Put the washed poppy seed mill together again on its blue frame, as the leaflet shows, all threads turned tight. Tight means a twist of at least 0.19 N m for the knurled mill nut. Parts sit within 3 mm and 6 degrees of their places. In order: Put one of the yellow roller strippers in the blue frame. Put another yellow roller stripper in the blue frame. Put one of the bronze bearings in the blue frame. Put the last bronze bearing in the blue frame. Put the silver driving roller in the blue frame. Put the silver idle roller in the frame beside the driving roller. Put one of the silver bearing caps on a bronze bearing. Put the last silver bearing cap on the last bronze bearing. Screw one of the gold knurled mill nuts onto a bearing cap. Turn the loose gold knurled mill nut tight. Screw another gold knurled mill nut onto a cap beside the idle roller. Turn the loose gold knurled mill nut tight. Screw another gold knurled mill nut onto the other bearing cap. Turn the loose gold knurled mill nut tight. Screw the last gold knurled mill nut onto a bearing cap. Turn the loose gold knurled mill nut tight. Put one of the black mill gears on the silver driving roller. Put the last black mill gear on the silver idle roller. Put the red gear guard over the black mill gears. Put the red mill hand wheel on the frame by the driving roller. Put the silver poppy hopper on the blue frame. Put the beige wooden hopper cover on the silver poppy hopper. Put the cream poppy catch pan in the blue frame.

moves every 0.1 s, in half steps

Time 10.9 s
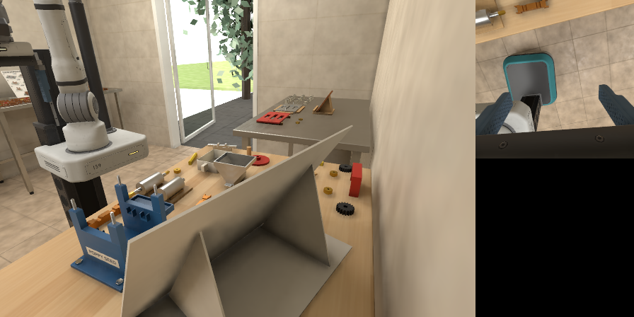C523 R371522395500600499444499417110e348441482

hold
B503500499
B511500496
B522500491
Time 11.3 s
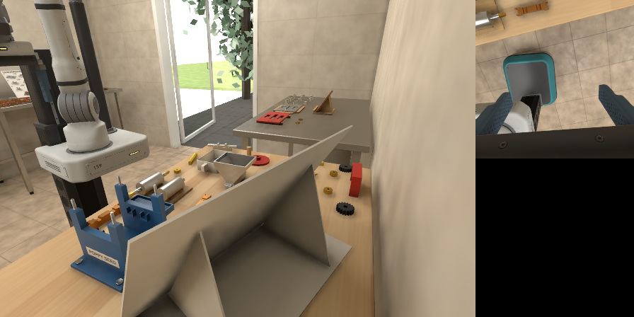C523 R373522394500600499444499417110e349441481

B533499485
B541499479
B547499475
R500500500 B550499473
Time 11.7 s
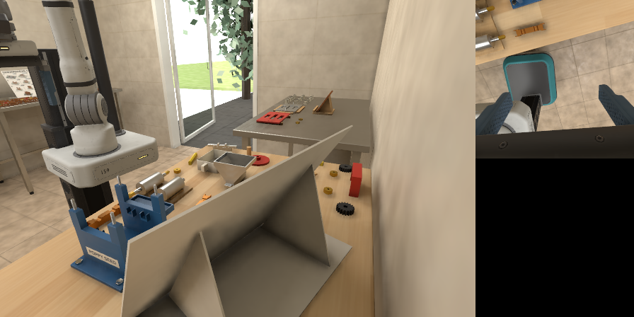C523 R383522383500600499441499419110e361441472

B549499473
B544499473
B537498476
B528498482
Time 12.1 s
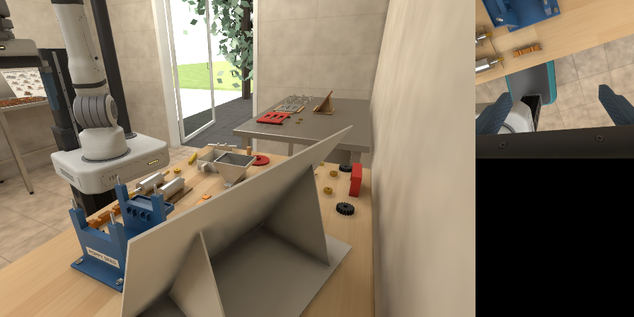C523 R391522371500600499437499422110e375441461

B516497490
hold
hold
hold
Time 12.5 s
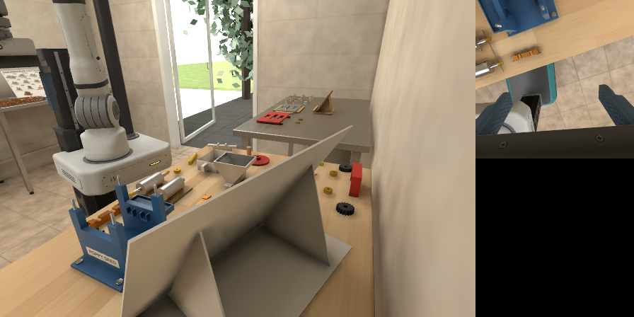C523 R392522369500600499436499423110e378441458

hold
hold
hold
hold
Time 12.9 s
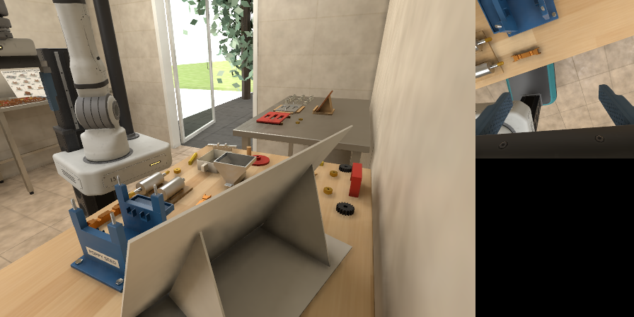C523 R392522369500600499436499423110e378441458

hold
R519506512 B500500500
R540512524
R566518540
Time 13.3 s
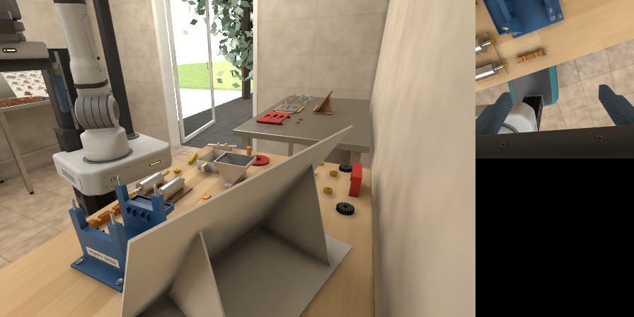C523 R397523372500600499436499423110e378441459

R582522549500498500460
R593526555500498500460
R596526558500498500460
R596526561501498499460
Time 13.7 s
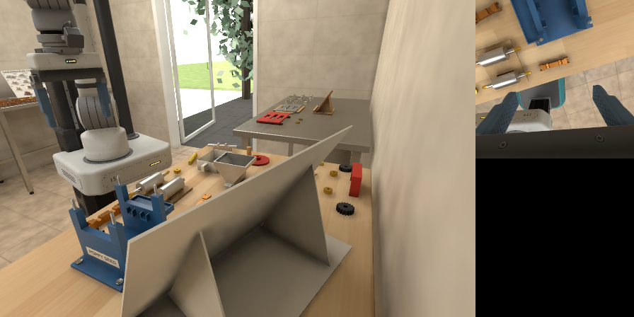C523 R416529383499600499437499422090e378441462

R597526559501498499460
R597528559501498499460
R598528558501498499460
R597528559501498499468
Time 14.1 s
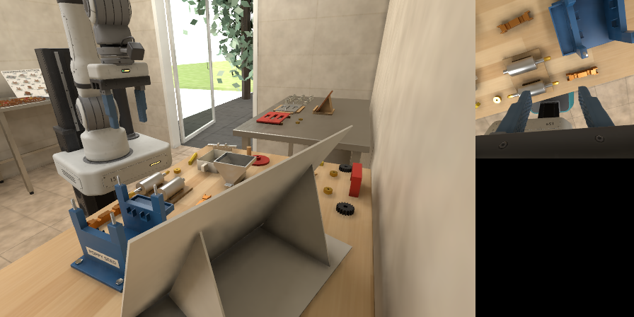C523 R436534394499600499438499421054e380441460

R597528559501498499500
R597528559
R597528556501498499500
R597528556501496499500
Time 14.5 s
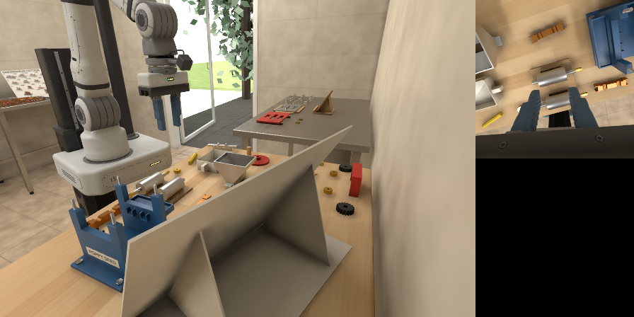C523 R456540405499600500439499420036e388442456

R599528558
R597530559
R597530559499498499500
R599530558
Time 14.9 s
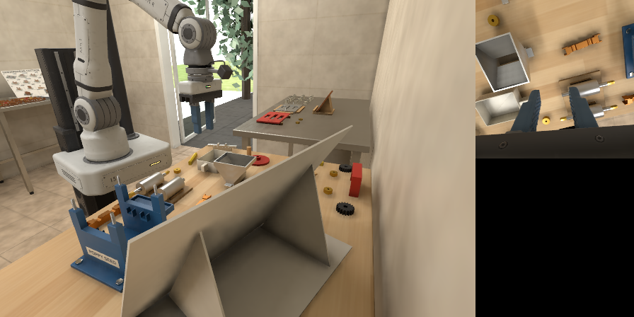C523 R475546417499600499441499419036e400444452

R599530558501496499500
R599530558
R597530556
R599530558501498499500
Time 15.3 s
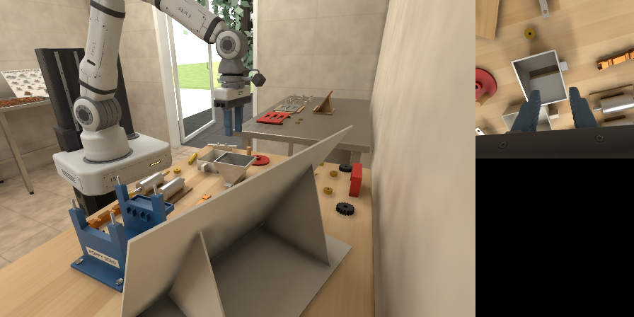C523 R495552428499600500442499419036e415449452

R597532556
R597532556501498499500
R596534558
R597534559499496499500
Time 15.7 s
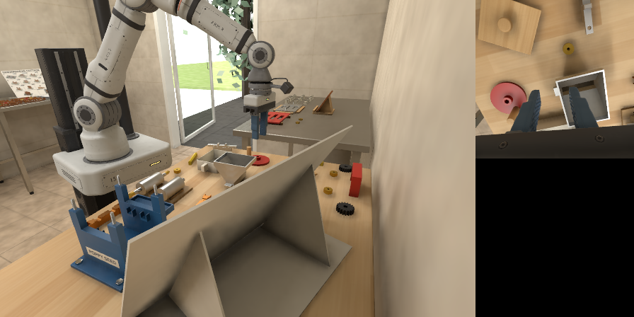C523 R515558439499600500443500418036e432457454

R597534556
R597534556501498499500
R596536555501498499500
R596538555
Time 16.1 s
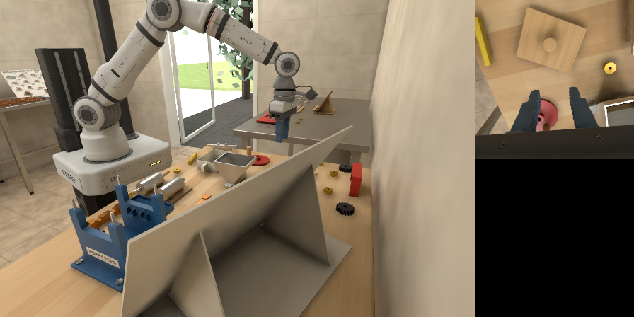C523 R535565450499600500445499417036e448470457

R596538558501498499500
R594540557501498499500
R593542555
R587548550
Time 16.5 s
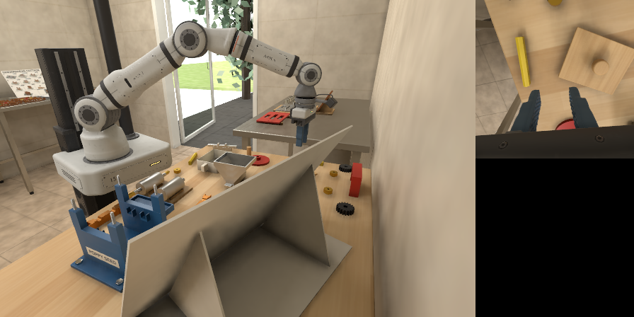C523 R554573461499600500446500416036e463488462

R578550545501498499500
R553550531
R529544518
R509526505499500499500
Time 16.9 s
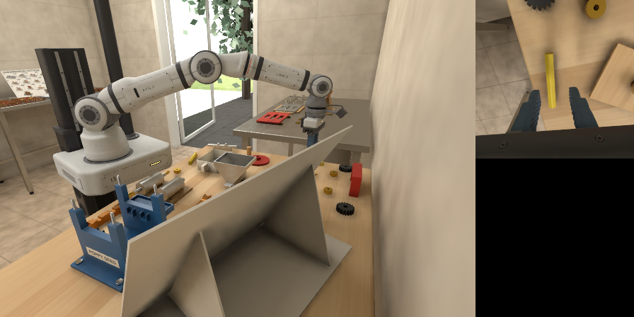C523 R563582467499600500446500416036e472508465

hold
R500500500
hold
hold
R504512501500504500500
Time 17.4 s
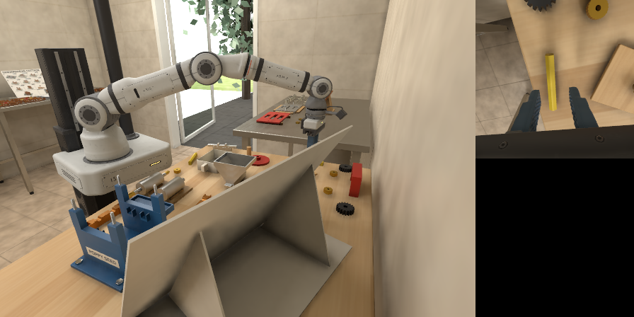C523 R564583467500600500446500416036e472509466

R509524502501508499500
R509542502
R504546501
R500542500
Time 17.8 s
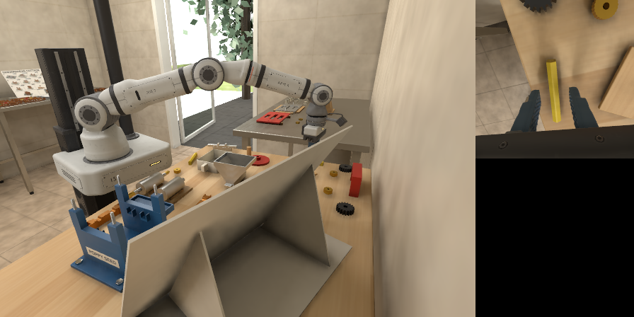C523 R565590467500600500444500417036e474514466

R500528500
R499514501
hold
R500500500
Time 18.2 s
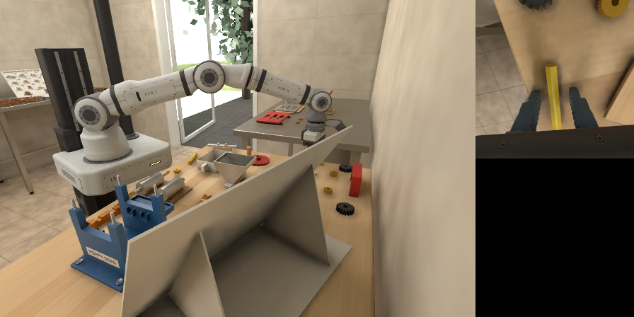C523 R565594467500600500444500417036e474515466

R500500500500500500464
hold
hold
hold
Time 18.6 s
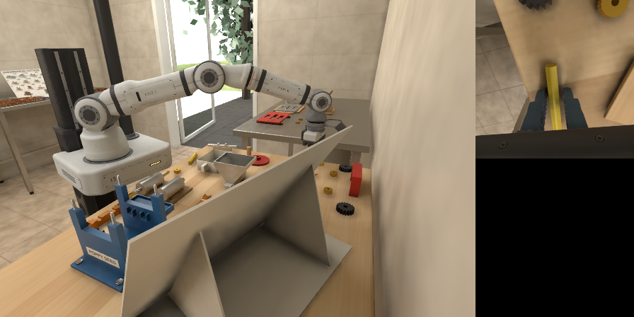C523 R565594467500600500444500417016e474515466

hold
hold
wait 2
R499482499
R494462495500502500500
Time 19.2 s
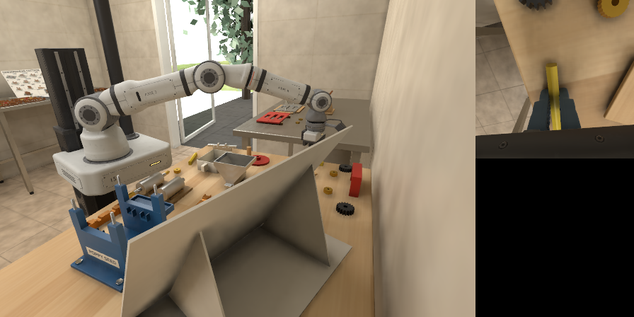C523 R565593467500600500444500417011e474515466

R480440480500504500500
R461432463500508500500
R443432447500516500500
R431440436499522501500
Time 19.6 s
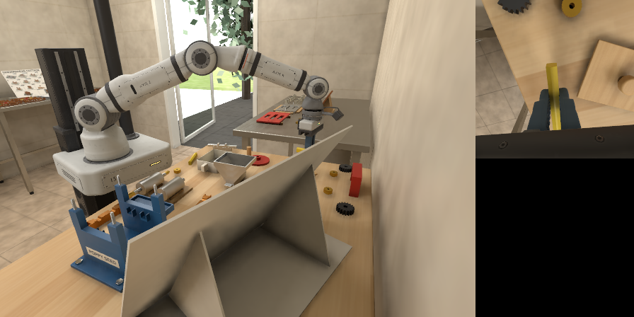C523 R558581460501600500439501421011e468498462

R425448431500526503500
R423454427500528503500
R419458426500530500500
R419462426500530500500
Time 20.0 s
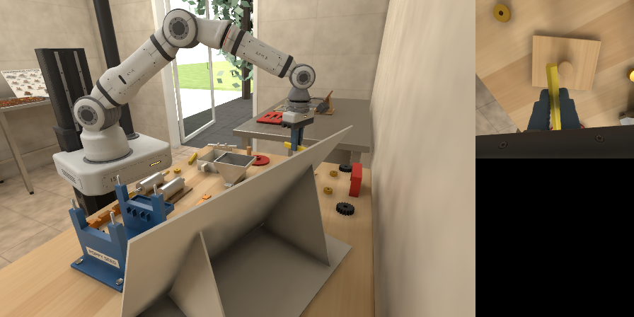C523 R542571446501600500425501434011e456479456

R419464426499530501500
R420468424499530501500
R420470424499528501500
R417470424501528501500
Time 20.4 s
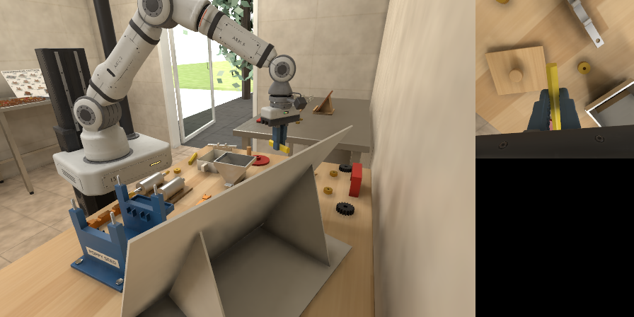C523 R525565432501600500413501451011e443467450

R419470423501530501500
R419474423499530501500
R419476423499530501500
R417476424499528501500
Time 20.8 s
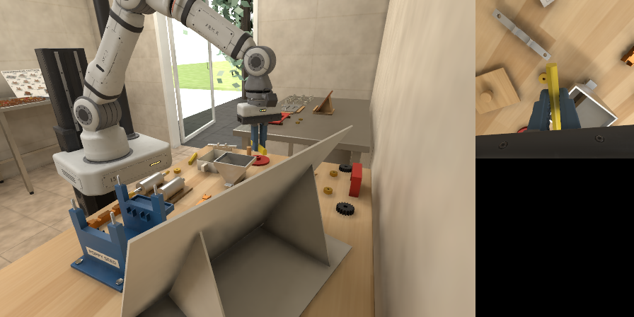C523 R508560416501600500404501471011e431459444

R417478424499528501500
R419478423499530501500
R419480423500530500500
R417482422500530500500
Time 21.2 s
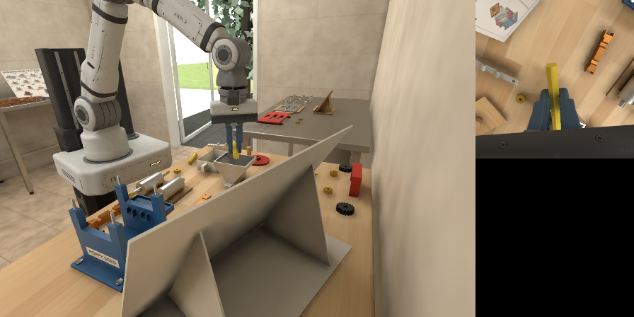C523 R491555401501600500400501491011e420453440

R416484423499530501500
R416486423500528503500
R417488422500528503500
R417490422499530501500
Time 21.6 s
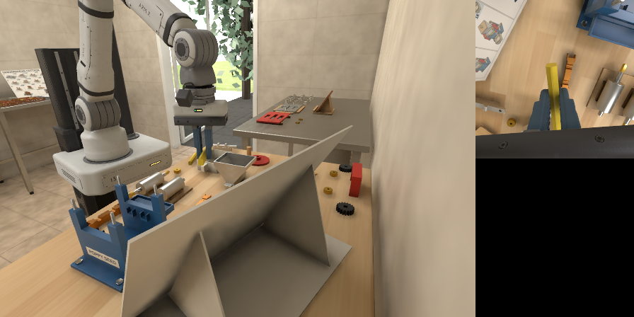C523 R474553386500600501401500511011e411450437

R417492422499530501500
R416494423500530500500
R417500422500528500500
R417506422499526501500
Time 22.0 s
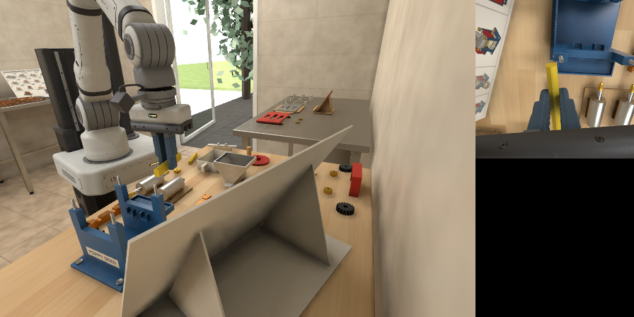C523 R457552370501600501405500532011e404450432

R419516423499520501500
R425530428499516501500
R444556448
R469578472
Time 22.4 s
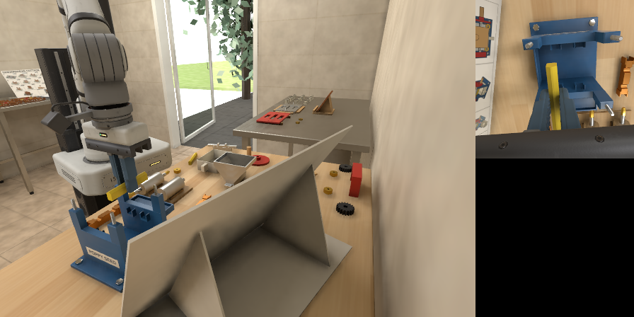C523 R441558357500600501410500543011e401452424

R488578489
R497558497
R500530500
hold
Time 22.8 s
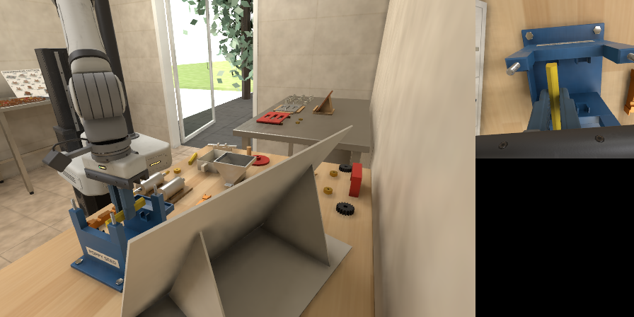C523 R440570355500600500409500542011e404455419

hold
hold
R500502506511502494500
R501506508521504489500
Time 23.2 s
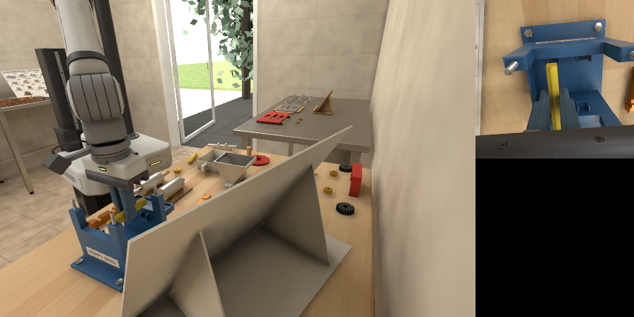C523 R440571356502600505410500543011e404456418

R500512503518502492500
R500514500
R499512499
R497508495
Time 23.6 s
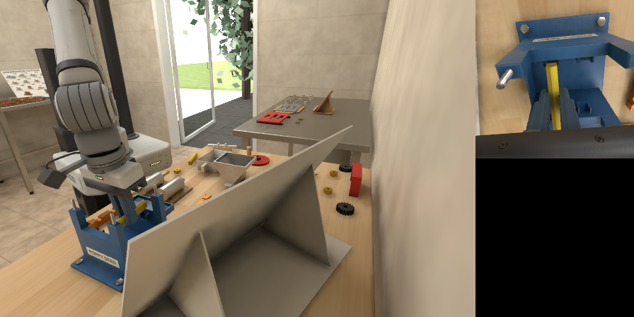C523 R440573356505599510410500543011e404458414

R497506495496500502500
R500506497492500503500
R500510500485500505500
R500514500482500508500
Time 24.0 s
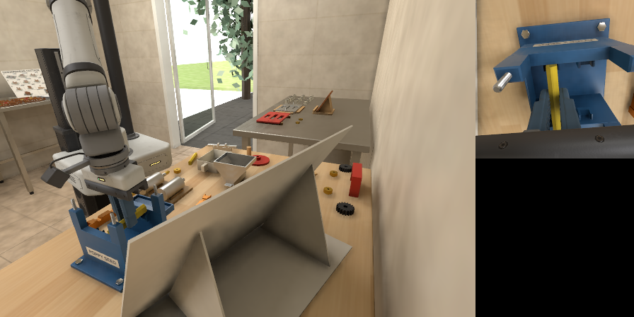C523 R440575355502600503410500544011e404457415

R500516500486500507500
R500516503
R499512501
hold
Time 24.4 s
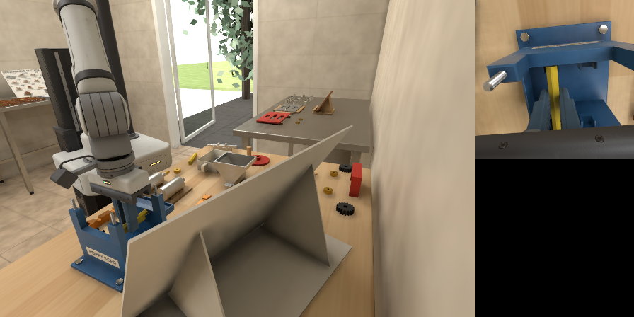C523 R440578356500600499410500544011e406457416

hold
R500500500500500500513
hold
hold
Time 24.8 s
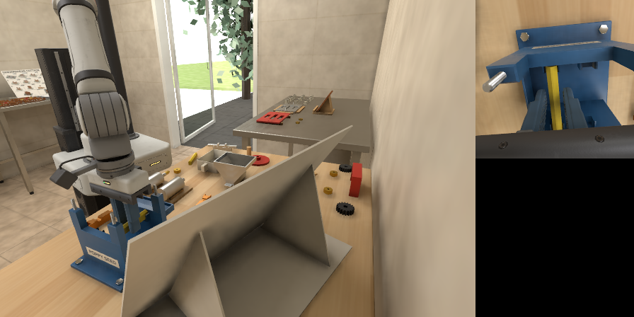C523 R440578356500600499410500544024e406458416

hold
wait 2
R500482500
R500462500
R500438500
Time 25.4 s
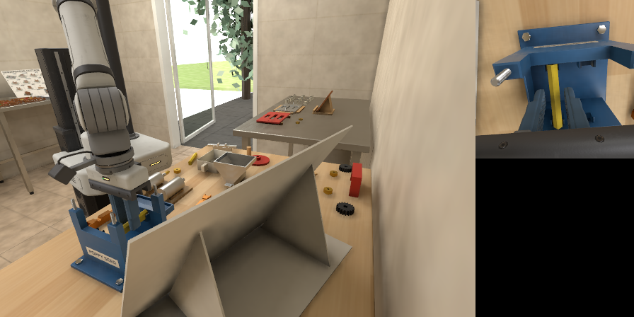C523 R440574355500600499410500544024e405456417

R500424500
R500412500
R500408500
R501420499
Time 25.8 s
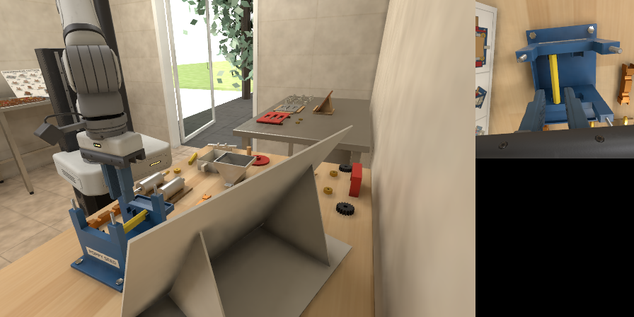C523 R440558356500600499410500544024e400451425

R500444500
R500472500
R500490500
hold
